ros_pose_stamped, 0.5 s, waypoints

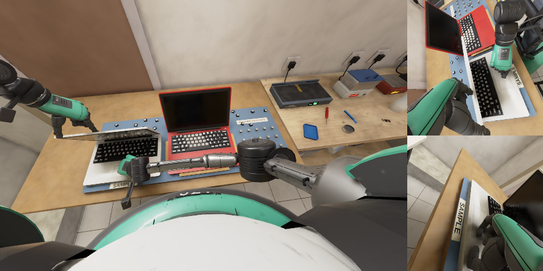R 287 252 874, 21 -5 -98, 33 94 2, 9, tips 16 31 103, 18 66 104, 6 44 65, -10 41 58, -21 41 53. L 371 376 1077, -13 42 -90, -32 84 44, 54, tips 15 -2 126, 11 -96 126, 7 -45 65, -10 -42 57, -22 -41 52. Base. Head -7 58. Camera 72 -11 1465, 53 -6 -85, -11 -99 0
right_pose: {position: {x: 0.2874, y: 0.2519, z: 0.8739}, orientation: {x: 0.170, y: 0.980, z: -0.007, w: 0.108}}
right_gripper: {position: 0.0089}
right_thumb: {thumb_x: 0.0162, thumb_y: 0.0312, thumb_z: 0.1027}
right_index: {index_x: 0.0179, index_y: 0.0658, index_z: 0.1039}
right_middle: {middle_x: 0.0064, middle_y: 0.0445, middle_z: 0.0648}
right_ring: {ring_x: -0.0097, ring_y: 0.0408, ring_z: 0.0583}
right_little: {little_x: -0.0214, little_y: 0.0408, little_z: 0.0527}
left_pose: {position: {x: 0.3713, y: 0.3758, z: 1.0775}, orientation: {x: 0.173, y: -0.959, z: -0.223, w: 0.029}}
left_gripper: {position: 0.0536}
left_thumb: {thumb_x: 0.0152, thumb_y: -0.0016, thumb_z: 0.1261}
left_index: {index_x: 0.0113, index_y: -0.0957, index_z: 0.1260}
left_middle: {middle_x: 0.0066, middle_y: -0.0448, middle_z: 0.0646}
left_ring: {ring_x: -0.0099, ring_y: -0.0421, ring_z: 0.0575}
left_little: {little_x: -0.0219, little_y: -0.0412, little_z: 0.0524}
base: {forward: 0.0000, left: 0.0000, turn_left: 0.000}
head: {pan: -0.114, tilt: 1.004}

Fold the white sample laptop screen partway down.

right_pose: {position: {x: 0.2865, y: 0.2476, z: 0.8577}, orientation: {x: 0.170, y: 0.979, z: -0.019, w: 0.110}}
right_gripper: {position: 0.0111}
right_thumb: {thumb_x: 0.0172, thumb_y: 0.0282, thumb_z: 0.1058}
right_index: {index_x: 0.0179, index_y: 0.0658, index_z: 0.1071}
right_middle: {middle_x: 0.0064, middle_y: 0.0435, middle_z: 0.0685}
right_ring: {ring_x: -0.0096, ring_y: 0.0412, ring_z: 0.0609}
right_little: {little_x: -0.0215, little_y: 0.0400, little_z: 0.0547}
left_pose: {position: {x: 0.3257, y: 0.3810, z: 1.0448}, orientation: {x: 0.070, y: -0.962, z: -0.262, w: 0.018}}
left_gripper: {position: 0.0492}
left_thumb: {thumb_x: 0.0153, thumb_y: -0.0017, thumb_z: 0.1261}
left_index: {index_x: 0.0157, index_y: -0.0908, index_z: 0.1271}
left_middle: {middle_x: 0.0066, middle_y: -0.0449, middle_z: 0.0646}
left_ring: {ring_x: -0.0099, ring_y: -0.0422, ring_z: 0.0572}
left_little: {little_x: -0.0216, little_y: -0.0412, little_z: 0.0524}
head: {pan: -0.113, tilt: 1.003}
